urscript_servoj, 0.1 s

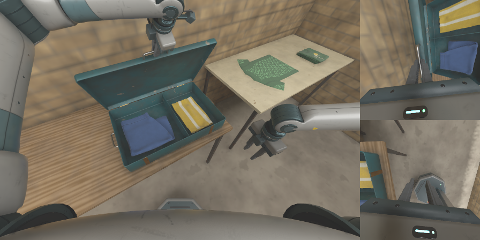R joints 93 66 -122 140 -113 70 -32, 376 -321 218, 0 0 -100, -94 -34 0, 40. L joints 105 20 -92 102 67 -102 16, 698 102 513, 54 29 -79, -70 -37 -62, 10. Torso joints 874. Base. Head 0 54. Camera 130 -1 809, 59 0 -81, 0 -100 0
servoj([1.6312, 1.1474, -2.1370, 2.4352, -1.9645, 1.2291, -0.5645]) # right
rq_move(176) # right
servoj([1.8245, 0.3503, -1.6086, 1.7798, 1.1757, -1.7790, 0.2752]) # left
rq_move(235) # left
set_torso([0.874])
set_base([0.000, 0.000, 0.0000])
set_head([-0.0001, 0.9407])

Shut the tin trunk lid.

servoj([1.6312, 1.1494, -2.1374, 2.4354, -1.9656, 1.2284, -0.5660]) # right
servoj([1.8394, 0.3264, -1.6375, 1.8353, 1.2258, -1.7754, 0.3752]) # left
rq_move(241) # left
